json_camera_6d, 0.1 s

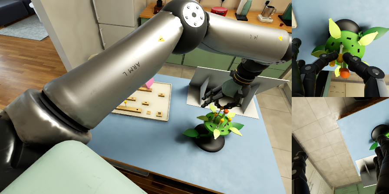R 539 117 209, 0 67 74, -83 -41 37, 126, tips 0 -75 145, 23 74 147, 0 74 147, -23 74 147. L 329 39 615, -5 67 74, 95 27 -17, 6, tips 0 13 144, 23 -78 145, 0 -11 146, -23 -78 145. Base. Head 34 48. Camera 716, 0 -67 -74
{"right": {"position": [0.539, 0.117, 0.209], "rotation": [-0.552, 0.618, -0.559, -0.834, -0.409, 0.371], "gripper": 0.126, "thumb": [0.000, -0.075, 0.145], "index": [0.023, 0.074, 0.147], "middle": [0.000, 0.074, 0.147], "ring": [-0.023, 0.074, 0.147]}, "left": {"position": [0.329, 0.039, 0.615], "rotation": [0.314, -0.697, 0.644, 0.948, 0.266, -0.174], "gripper": 0.006, "thumb": [0.000, 0.013, 0.144], "index": [0.023, -0.078, 0.145], "middle": [0.000, -0.011, 0.146], "ring": [-0.023, -0.078, 0.145]}, "base": [0.000, 0.000, 0.000], "head": [0.585, 0.833]}

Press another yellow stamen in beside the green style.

{"right": {"position": [0.539, 0.117, 0.209], "rotation": [-0.552, 0.619, -0.559, -0.834, -0.408, 0.372], "gripper": 0.126, "thumb": [0.000, -0.075, 0.145], "index": [0.023, 0.074, 0.147], "middle": [0.000, 0.074, 0.147], "ring": [-0.023, 0.074, 0.147]}, "left": {"position": [0.328, 0.039, 0.616], "rotation": [0.314, -0.697, 0.644, 0.948, 0.266, -0.174], "gripper": 0.000, "thumb": [0.000, 0.007, 0.142], "index": [0.023, -0.078, 0.146], "middle": [0.000, 0.000, 0.141], "ring": [-0.023, -0.078, 0.145]}, "base": [0.000, 0.000, 0.000], "head": [0.587, 0.833]}
